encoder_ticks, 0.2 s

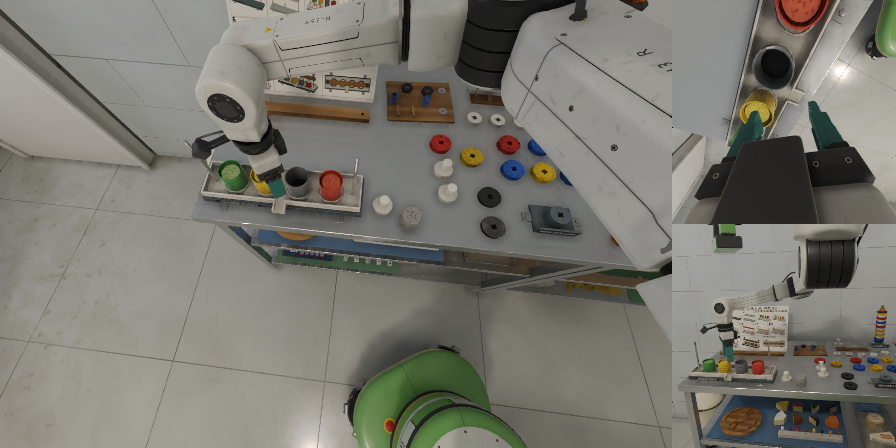R joints 24 80 -101 82 -99 77 -33, 813 182 117, 1 1 -100, -100 -7 -1, 67. Torso joints 487. Base. Head -24 69. Camera 493 172 582, 33 -15 -93, -41 -91 0
2316,2960,895,2986,925,2926,1673,67,487,0,0,2048,1775,2830

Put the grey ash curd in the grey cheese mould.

2409,2965,870,3119,907,2929,1698,67,487,0,0,2048,1775,2830
